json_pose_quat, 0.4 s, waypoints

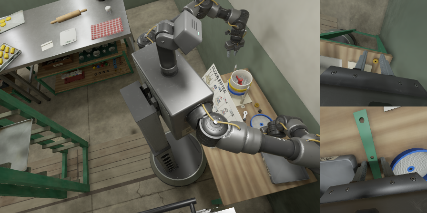R 430 -345 18, 0 0 -100, 26 97 0, 40. L 629 221 133, 0 0 -100, 97 -25 0, 36. Base. Camera -109 -432 1154, 10 48 -87, 87 -46 -15
{"right": {"position": [0.430, -0.345, 0.018], "rotation": [0.001, -0.130, -0.991, -0.001], "gripper": 0.040}, "left": {"position": [0.629, 0.221, 0.133], "rotation": [0.000, -0.791, -0.612, 0.000], "gripper": 0.036}, "base": [0.000, 0.000, 0.000]}

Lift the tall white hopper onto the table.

{"right": {"position": [0.449, -0.300, 0.109], "rotation": [0.001, -0.257, -0.966, 0.000], "gripper": 0.022}, "left": {"position": [0.629, 0.222, 0.133]}}
